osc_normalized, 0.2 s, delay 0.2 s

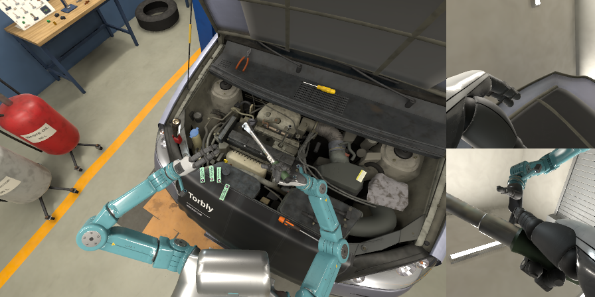R 519 -1 1349, 29 43 85, -75 65 -7, 0, tips 66 96 78, 21 34 72, 5 33 59. L 439 213 1372, 82 -57 -8, 14 33 -93, 96, tips 15 12 123, 21 -106 124, 4 -106 125. Base. Camera 176 8 2006, 41 25 -88, 41 -91 -7

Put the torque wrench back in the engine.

[0.000, 0.000, 0.000, 0.000, 0.000, 0.000, 1.00, 0.000, 0.000, 0.000, 0.000, 0.000, 0.000, 0.000, 0.000, 0.000, 0.070, -0.080, -0.063, -0.100, 0.193, -0.009, -1.00, 0.000, 0.000, 0.000, 0.000, 0.000, 0.000, 0.000, 0.000, 0.000, 0.000, 0.000, 0.000]
